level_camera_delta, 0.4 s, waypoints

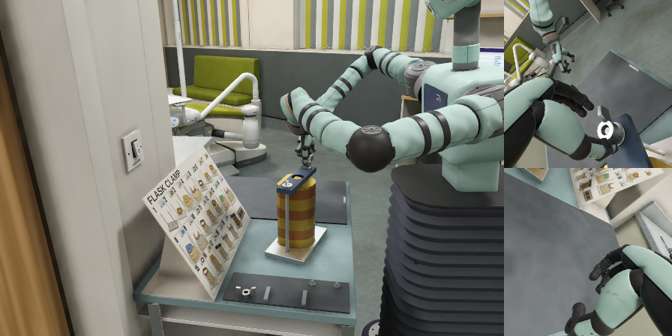R 192 515 1486, 0 100 0, -82 0 -57, 21, tips 13 16 91, 14 63 91, 6 36 63. L 142 389 1113, 0 100 0, -21 0 -98, 46, tips 17 -11 105, 18 -69 105, 4 -70 105. Base. Camera 1396, -1 35 94, 100 4 0

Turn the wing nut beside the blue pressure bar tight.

R500500500500500500501t500499499i500500500m500500500 L498500537500500500504t494503499i500500500m500500500 B500500500
